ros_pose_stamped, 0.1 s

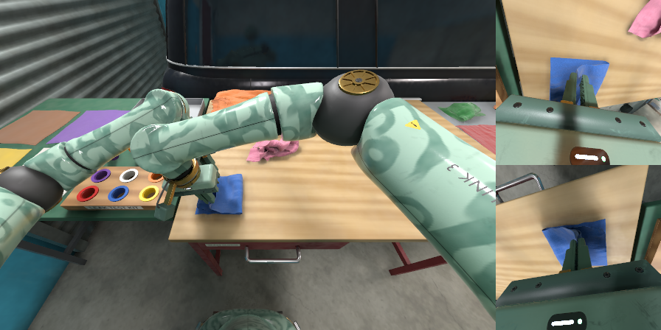R 422 104 857, 9 -21 -97, 0 98 -21, 2. L 522 111 857, -8 -34 -94, -1 -94 34, 9. Base. Head 0 49. Camera 198 0 1250, 66 0 -75, 0 -100 0
right_pose: {position: {x: 0.4223, y: 0.1042, z: 0.8566}, orientation: {x: -0.003, y: 0.993, z: -0.104, w: 0.046}}
right_gripper: {position: 0.0022}
left_pose: {position: {x: 0.5225, y: 0.1108, z: 0.8570}, orientation: {x: 0.984, y: -0.010, z: -0.041, w: 0.173}}
left_gripper: {position: 0.0087}
base: {forward: 0.0000, left: 0.0000, turn_left: 0.000}
head: {pan: 0.000, tilt: 0.850}

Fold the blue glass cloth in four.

right_pose: {position: {x: 0.4218, y: 0.1074, z: 0.8530}, orientation: {x: -0.003, y: 0.993, z: -0.109, w: 0.045}}
right_gripper: {position: 0.0000}
left_pose: {position: {x: 0.5230, y: 0.1140, z: 0.8533}, orientation: {x: 0.983, y: -0.010, z: -0.041, w: 0.177}}
left_gripper: {position: 0.0065}
base: {forward: 0.0000, left: -0.0001, turn_left: 0.000}
head: {pan: 0.000, tilt: 0.848}
